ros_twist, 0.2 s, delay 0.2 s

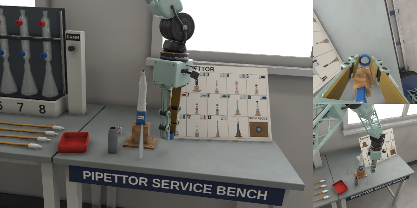R 786 428 76, -1 -1 -100, -42 -91 1, 36. Base. Camera 834 -448 430, -10 95 -29, 99 12 5

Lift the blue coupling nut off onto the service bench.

twist: {linear: {x: 0.001, y: 0.000, z: -0.065}, angular: {x: 0.00, y: 0.00, z: -0.10}}
gripper: {position: 0.027}
cmd_vel: {linear: {x: 0.000, y: 0.000}, angular: {z: 0.00}}
